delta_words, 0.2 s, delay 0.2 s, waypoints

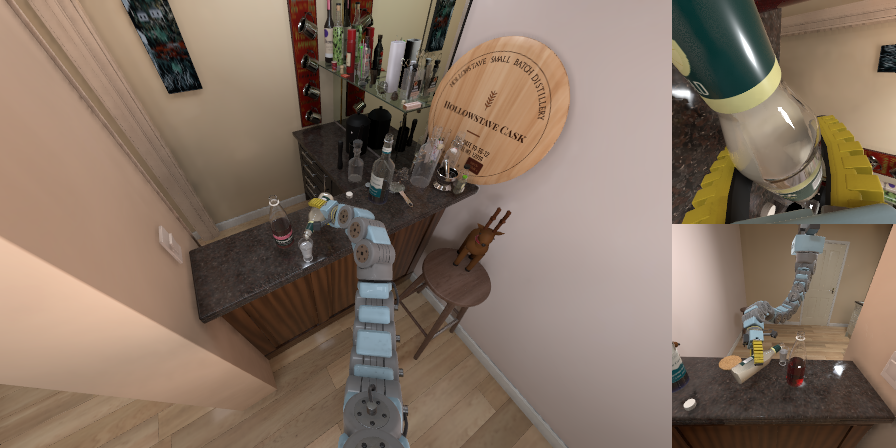R -70 601 596, -56 51 65, -49 -84 24, 58. Base. Head -29 49. Camera 1759, 0 75 66, 100 0 0

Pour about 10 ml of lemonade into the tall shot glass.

R right 0 tipnear 1 close 10 B500500500 E500499
